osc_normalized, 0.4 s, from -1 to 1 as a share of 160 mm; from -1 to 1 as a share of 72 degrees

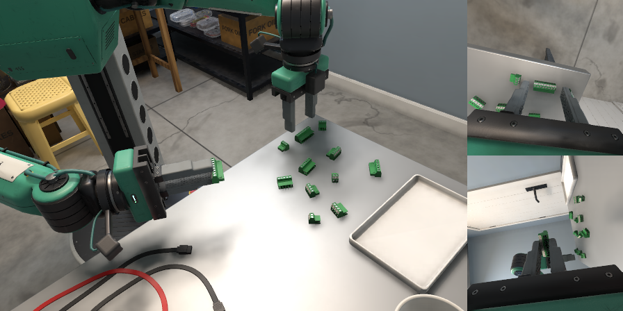R 550 424 114, -19 98 0, -1 0 -100, 14. L 334 590 45, -1 0 -100, -68 73 0, 53. Camera 939 514 473, -76 -9 -64, -2 99 -12

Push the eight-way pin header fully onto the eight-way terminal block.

[-0.004, -0.001, -0.002, 0.000, 0.000, 0.000, 0.99, -0.005, -0.003, -0.129, 0.003, -0.003, 0.003, 0.04]
